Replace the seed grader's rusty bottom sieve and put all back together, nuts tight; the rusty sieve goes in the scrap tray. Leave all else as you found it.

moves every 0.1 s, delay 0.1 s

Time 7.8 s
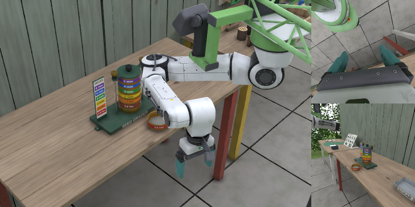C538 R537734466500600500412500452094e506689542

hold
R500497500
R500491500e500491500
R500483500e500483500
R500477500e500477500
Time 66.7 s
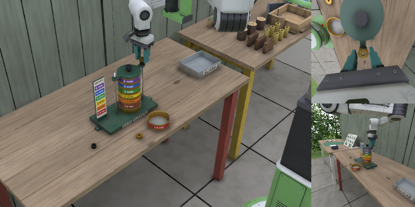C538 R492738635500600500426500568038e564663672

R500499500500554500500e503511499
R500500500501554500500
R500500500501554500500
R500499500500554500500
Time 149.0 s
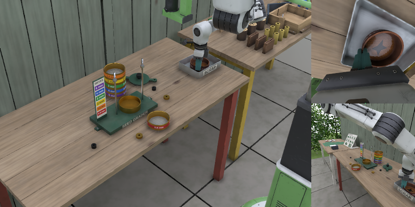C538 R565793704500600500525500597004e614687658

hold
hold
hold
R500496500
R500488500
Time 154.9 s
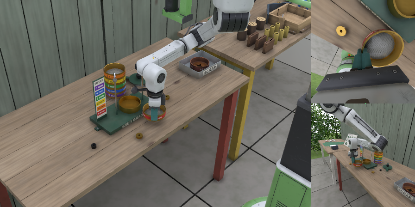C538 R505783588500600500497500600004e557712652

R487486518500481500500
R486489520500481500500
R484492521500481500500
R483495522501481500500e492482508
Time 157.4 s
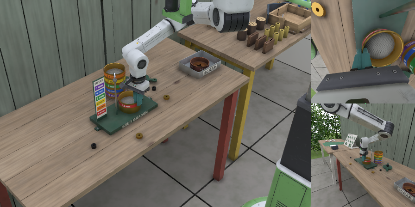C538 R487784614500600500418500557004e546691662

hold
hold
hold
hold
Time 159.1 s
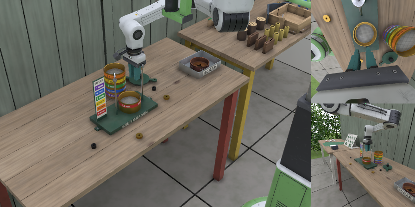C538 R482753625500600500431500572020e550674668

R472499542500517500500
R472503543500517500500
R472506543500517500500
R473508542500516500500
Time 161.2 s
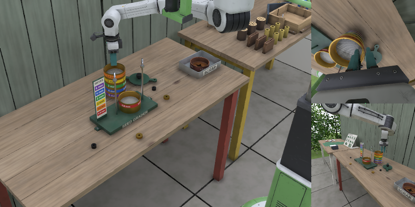C538 R455763667500600500482500598020e534680661

R500507500500500500480
R500503500
R500502500
hold
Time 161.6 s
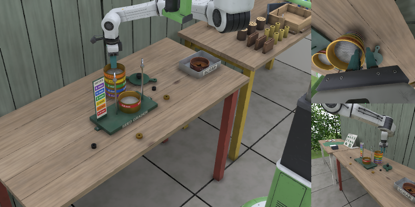C538 R455766667500600500482500598020e533682660

hold
hold
hold
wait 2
R500493500
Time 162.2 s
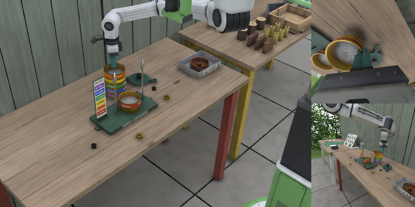C538 R455766667500600500482500598004e533682660

R501487499
R502483496500499500500
R505482490499497500500
R510485478499496500500
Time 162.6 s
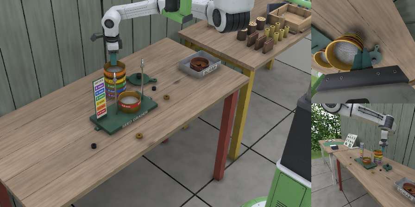C538 R456762666500600500481500598004e535679661

R515490468500494500500
R519497461500493500500e516501506
R521503458499493500500
R521510458499493499500
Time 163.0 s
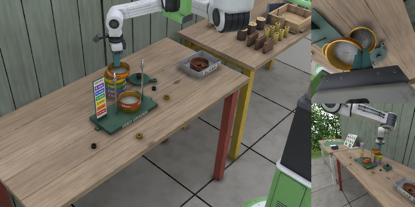C538 R462758654500600501473499596004e541677665

R519516461500492499500
R515522468500492500500
R511525475499494500500
R507524483499495500500
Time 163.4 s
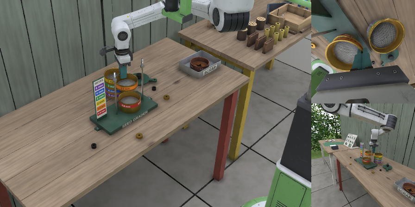C538 R470765637500600501462499593004e544681665

R504520490500496500500
R502515495
R501512498500499500500
R500508500
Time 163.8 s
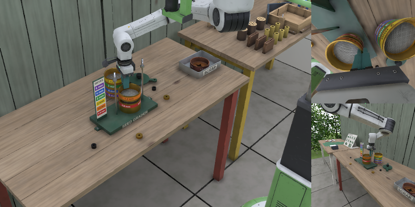C538 R472774632500600500457500590004e543686663

R500505500
R500503500
R500502500
hold
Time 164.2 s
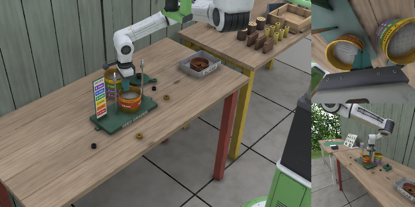C538 R472777632500600500457500590004e543688662

hold
R500499500
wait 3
R500500500500500500516
hold
hold
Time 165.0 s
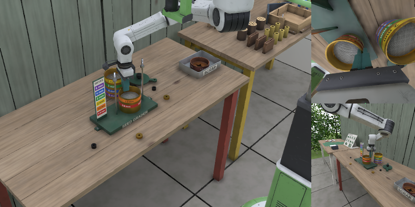C538 R472777632500600500457500590004e543688662

hold
hold
hold
R500496500
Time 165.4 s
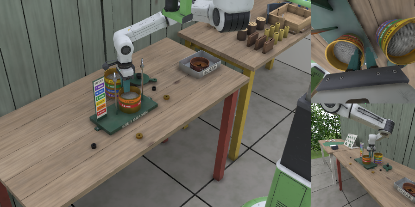C538 R472777632500600500457500590020e543688662

R501488500
R500480501500501500500
R498475505500502500500
R494476513500504500500
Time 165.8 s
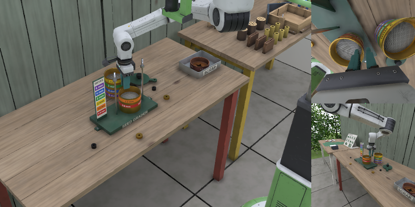C538 R472771633500600500458500591020e543685663

R489481525500506500500
R483487535500506500500
R480494542500507500500
R479499545500507500500
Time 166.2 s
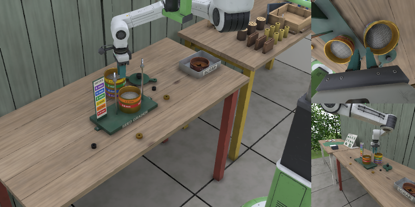C538 R466764645500600500466500594020e543680665

R479503544500507500500
R481504538500507500500
R486505528500506500500
R491504519500505500500
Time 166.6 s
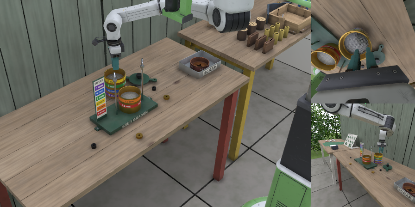C538 R457765662500600499476501597020e537681662

R496503511501505500500
R498502505501504501500
R499502502
hold
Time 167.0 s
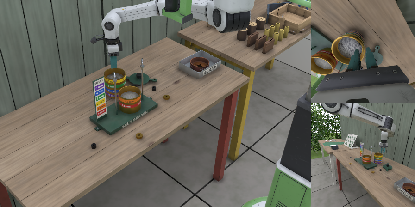C538 R455766666500600500482500598020e534682660

hold
hold
R500503500
R500507500
R500511499
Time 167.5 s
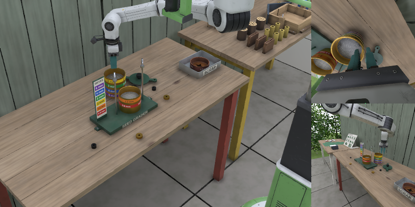C538 R455767667500600500482500598020e534682660

R501513499
R501511500
R500507500500500500480
R499504500
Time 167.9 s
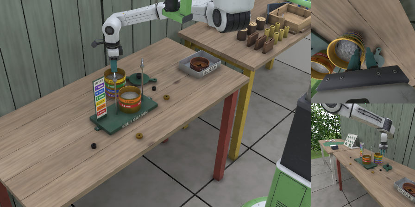C538 R455772667500600500482500598020e533685659

hold
hold
R501500500
hold
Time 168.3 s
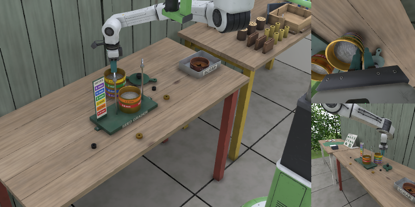C538 R455773667500600500482500598008e532685658

hold
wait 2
R500494500
R500488499
R502483496500499500500
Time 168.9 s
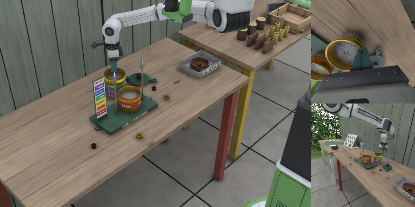C538 R455772667500600500482500598004e533685658

R504482491500497500500
R508484482500495500500
R512487473499494500500
R516489467499494499500
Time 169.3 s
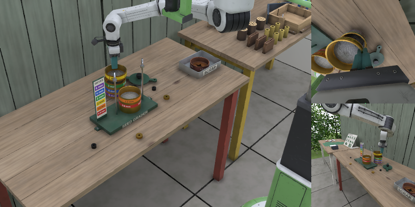C538 R457766662500600500478499598004e536681661

R518492464500493499500e514498506
R519495462500493500500
R519497461499493500500
R517500465499493499500
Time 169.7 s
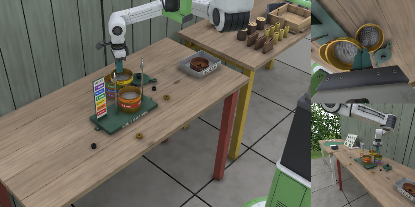C538 R465762647500600501468499595004e542679664

R514504469499493499500
R511508477500494500500
R507511484500496500500
R504511492
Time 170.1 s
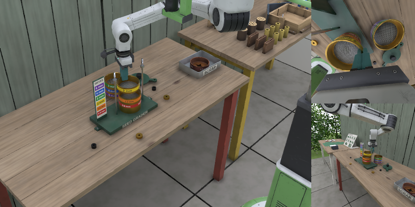C538 R471764634500600500459500591004e544680665

R501510497499499500500
R500508500
R500506500
R500503500
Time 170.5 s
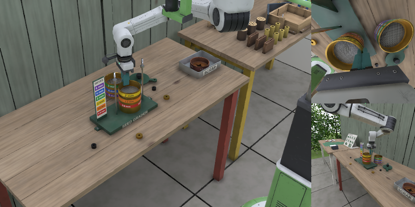C538 R472769632500600500457500590004e543683664

R500502500
hold
hold
R500499500
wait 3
R500500500500500500516
hold
hold
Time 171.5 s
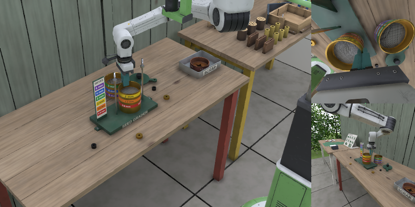C538 R472770632500600500457500590004e543683664

hold
hold
hold
R501496500
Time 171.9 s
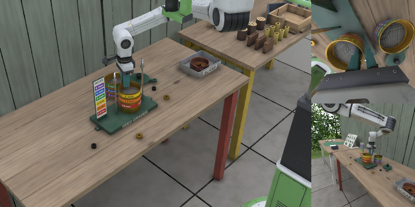C538 R472770632500600500457500590020e543683664

R501488500
R499481501500501500500
R498479504500502500500
R496483509500503500500
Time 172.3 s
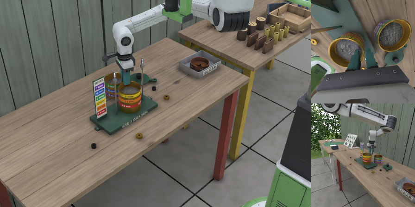C538 R472765632500600500457500590020e544681665

R492491517500504500500
R488499525500505500500
R485506531500506500500
R484511534500506500500
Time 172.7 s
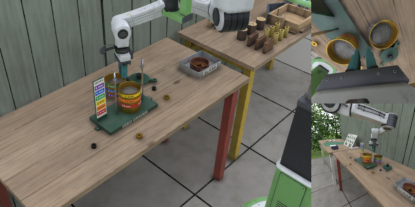C538 R468761639500600500463500593020e543678665

R483515536500506500500
R483516536501506500500
R484516534501506500500
R486515530501506501500
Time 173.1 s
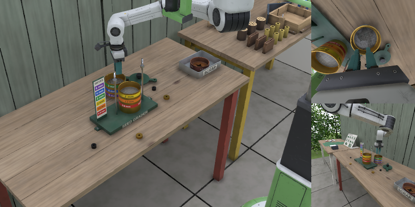C538 R461767655500600500471501596020e539681662

R489513523500505501500
R493509516500504500500
R495505509501504500500
R497502505501503501500
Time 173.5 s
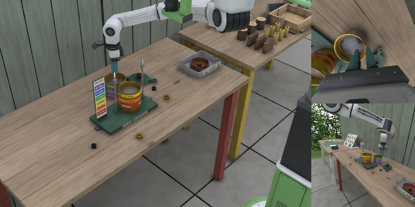C538 R456773665500600499479501598020e533685659

R499501502
R500500501500501500500
R500500500
hold
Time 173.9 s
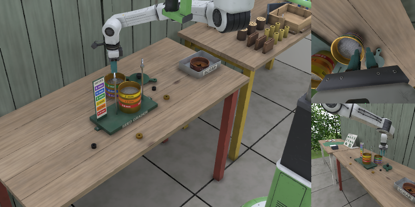C538 R455773667500600500482500598020e532685658

hold
R500503500
R500507500
R501511499
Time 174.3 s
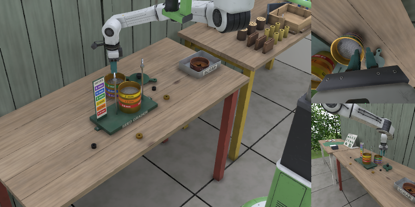C538 R455774667500600500482500598020e532686658

R501513499
R500511500
R500507500500500500480
R500504500
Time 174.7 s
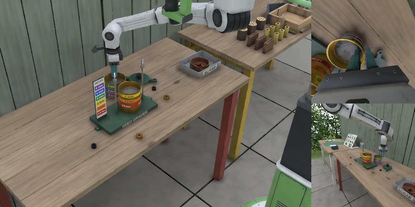C538 R455779667500600500482500598020e531689656

hold
hold
hold
hold
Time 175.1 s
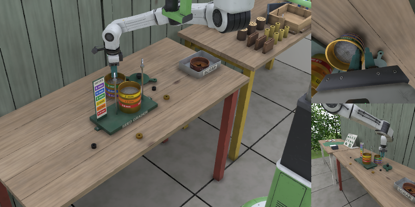C538 R455780667500600500482500598011e531689656

hold
hold
hold
R500494500
R500486499
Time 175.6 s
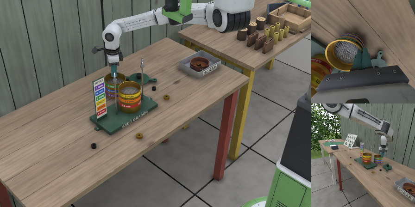C538 R455780667500600500482500598004e531689656

R501474496500499500500
R503464491500497500500
R506459486500496500500
R508460481499495500500
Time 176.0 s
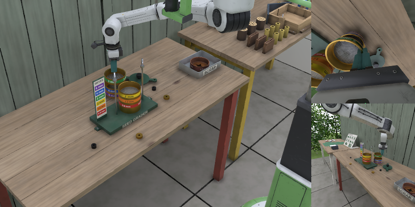C538 R456770665500600500480499598004e534683660

R512465474499494500500
R516473467499493499500e515488509
R519484461500493499500
R520494459500493500500
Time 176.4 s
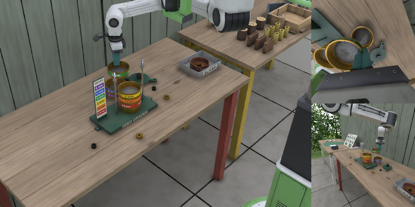C538 R461755654500600500472500596004e540675665

R520503460499493500500
R518508463499493499500
R514512472499494499500
R509513482500495500500
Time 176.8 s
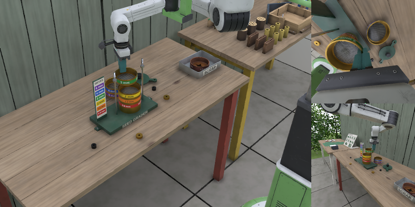C538 R469755637500600500462500592004e544675666

R505512491
R502509497
R500508500
R500506500499500500500
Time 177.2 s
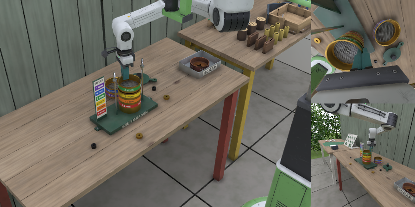C538 R472761632500600500458499591004e544678665

R500504499
R500502500
hold
hold
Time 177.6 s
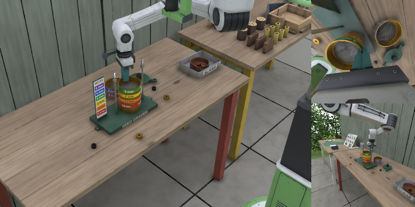C538 R472763632500600500458500591004e544679665

R500499500
hold
hold
hold
R500500500500500500516
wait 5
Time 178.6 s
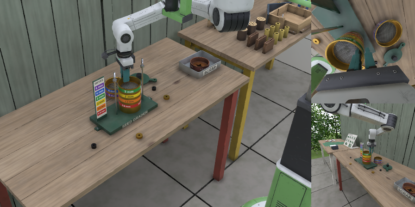C538 R472763632500600500458500591020e544679665

R500496500
R500489500
R500483501
R499481503500501500500
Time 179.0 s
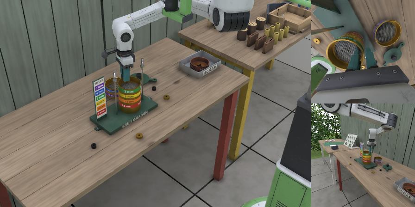C538 R472761632500600500458500591020e544678665

R497483507500502500500
R494489513500503500500
R491498519500504500500
R489508524500505500500
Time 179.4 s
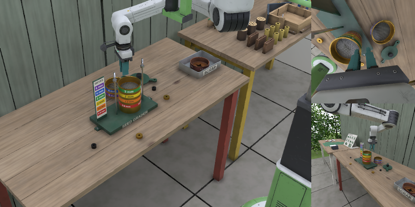C538 R470754635500600500460500592020e544674667

R487516528500505500500
R485523530500505500500
R485527531500506500500
R485529531501506500500
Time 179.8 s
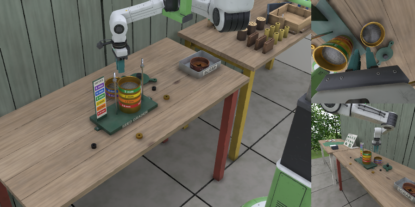C538 R465760647500600499467501594020e542677665

R486529530501505500500
R487528527501505501500
R488525524501505501500
R491520519500504500500
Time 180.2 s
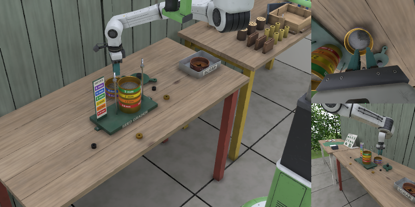C538 R459773660500600500475500597020e536685660

R494515512500504500500
R496508507501503501500
R498504504501502501500
R499502502
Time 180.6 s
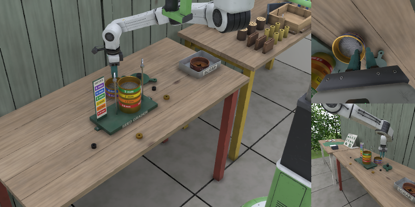C538 R456780666500600500481500598020e531689656

R499501501500501500500
hold
hold
hold
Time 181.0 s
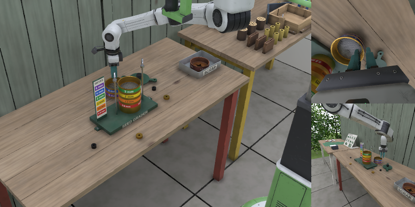C538 R455781667500600500482500598020e530689655

R500503500
R501507499
R501511499
R500512500
R500511500
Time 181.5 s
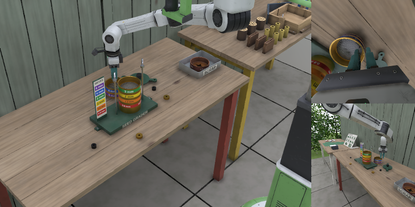C538 R455783667500600500482500598020e530691654

R500507500500500500480
R500503500
R500502500
hold
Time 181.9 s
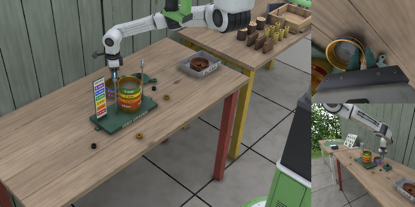C538 R455787667500600500482500598017e529693653

hold
hold
hold
hold
R500493500
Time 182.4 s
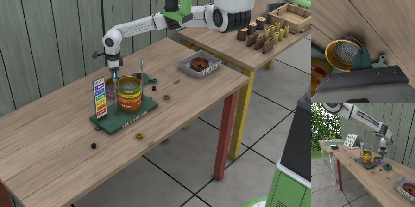C538 R455787667500600500482500598004e529693652

R500486499
R500472499500499500500
R500460497500498500500
R501451495500497500500
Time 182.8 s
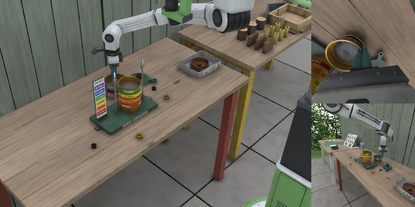C538 R455779666500600501481499598004e530689655

R502448491499496499500
R504449487499496499500
R507452482499496500500
R512461474499494500500e516482511
